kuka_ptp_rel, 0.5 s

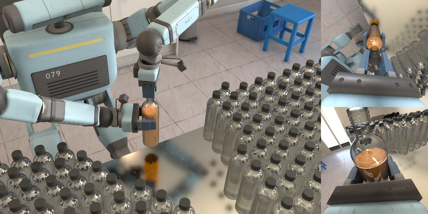R joints 110 2 -123 116 -26 -55 -42, 463 183 161, 47 88 0, 88 -47 0, 56. L joints -42 142 62 117 125 -79 121, 459 175 278, 0 0 -100, 81 -58 0, 27. Torso joints 200. Camera 1254 -199 951, -68 35 -64, 46 89 1

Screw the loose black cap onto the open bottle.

R: PTP_REL {A1 0.03, A2 -0.05, A3 0.02, A4 -0.02, A5 0.07, A6 0.01, A7 -0.03}
R: GRIP(50.4)
L: PTP_REL {A1 1.48, A2 0.80, A3 -2.74, A4 0.64, A5 0.43, A6 2.21, A7 10.95}
L: GRIP(0.3)
